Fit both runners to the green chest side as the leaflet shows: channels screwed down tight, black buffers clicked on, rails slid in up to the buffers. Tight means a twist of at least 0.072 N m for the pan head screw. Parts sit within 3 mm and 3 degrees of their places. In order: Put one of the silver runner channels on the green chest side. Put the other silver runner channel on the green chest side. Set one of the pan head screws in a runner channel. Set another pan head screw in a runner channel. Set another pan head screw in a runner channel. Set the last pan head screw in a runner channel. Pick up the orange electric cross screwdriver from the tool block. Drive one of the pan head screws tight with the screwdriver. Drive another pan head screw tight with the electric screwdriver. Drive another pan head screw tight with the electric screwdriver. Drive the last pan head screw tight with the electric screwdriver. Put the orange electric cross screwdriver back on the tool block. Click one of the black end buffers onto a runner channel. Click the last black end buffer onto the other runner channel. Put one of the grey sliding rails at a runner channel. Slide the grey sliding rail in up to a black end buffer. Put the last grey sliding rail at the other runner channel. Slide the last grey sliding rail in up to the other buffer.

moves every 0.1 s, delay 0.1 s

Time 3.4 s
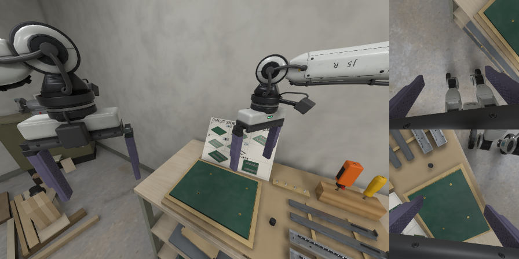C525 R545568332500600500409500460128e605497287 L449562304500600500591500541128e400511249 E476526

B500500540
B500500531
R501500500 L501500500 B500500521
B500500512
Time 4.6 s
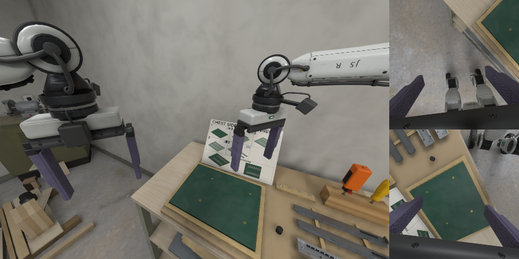C525 R546568332500600500409500460128e606497286 L449562305500600500591500541128e400511250 E476526

B529498436
B525499443
L500500499 B520499453
R500499499 B514499466
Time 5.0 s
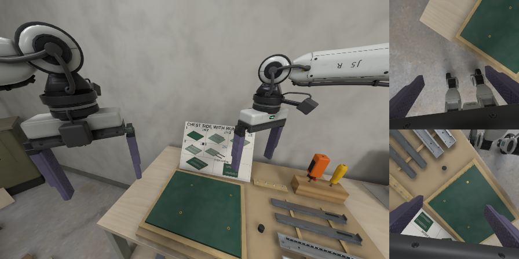C525 R546568332500600500409500460128e605497286 L449562304500600500591500541128e400511248 E476526

R499499500 B508499481
L499500499
hold
hold
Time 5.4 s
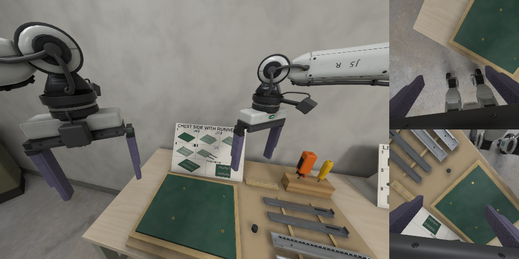C525 R546568332500600500409500459128e606497286 L449562304500600500591500541128e400511250 E476526

hold
R500501501 L500500500
hold
hold
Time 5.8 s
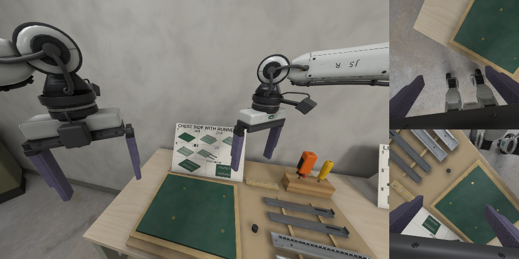C525 R546568332500600500409500459128e606497286 L449562304500600500591500541128e400511250 E476526

hold
E499501
E486515
E463539
E444559
